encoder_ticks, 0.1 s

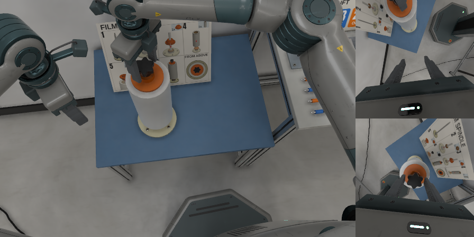R joints 104 -10 -89 68 -77 94 -149, 579 189 424, 0 0 -100, 74 -67 0, 66. L joints 124 65 -102 118 111 -100 -13, 473 369 476, 0 0 -100, -92 -39 0, 66. Torso joints 662. Camera 180 165 1096, 33 -5 -94, -19 -98 -1
3226,1940,1037,2826,1167,3114,349,66,3459,2786,884,3396,3312,915,1898,66,662

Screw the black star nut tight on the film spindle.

3226,1940,1036,2825,1168,3115,354,40,3459,2786,884,3396,3312,915,1898,66,662
